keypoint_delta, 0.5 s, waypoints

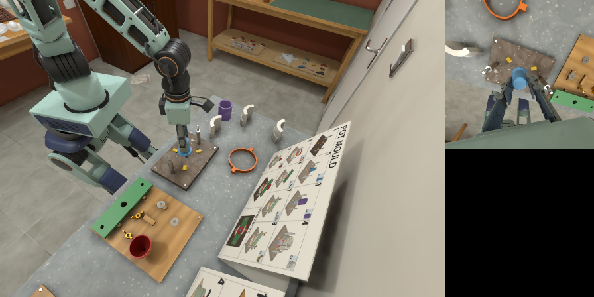R -97 525 431, -1 100 -1, 7 -1 -100, 34. Base. Camera 1482, 5 79 61, 100 -6 0

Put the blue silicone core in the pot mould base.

R501526500502499496501499507 B500500500
